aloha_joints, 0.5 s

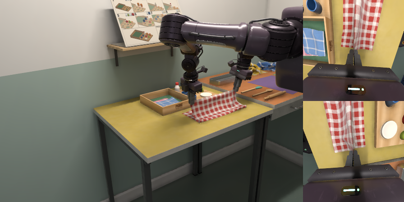R joints 100 39 -114 104 -60 -1 65, 503 -128 90, 16 14 -98, 99 -3 16, 2. L joints 103 45 -117 103 -58 2 55, 512 177 89, 15 -15 -98, -99 3 -15, 2. Torso joints 703. Base. Camera -388 918 539, 81 -46 -35, -51 -86 -6
[1.792, 0.783, -2.050, 1.791, -1.018, 0.037, 0.955, 0.02, 1.748, 0.678, -1.983, 1.810, -1.050, -0.022, 1.134, 0.02, 0.703, 0.000, 0.000, 0.000]

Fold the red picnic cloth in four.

[1.845, 0.851, -2.023, 1.925, -1.082, 0.031, 1.017, 0.00, 1.814, 0.726, -1.972, 1.935, -1.102, 0.001, 1.209, 0.00, 0.702, 0.000, 0.000, 0.000]
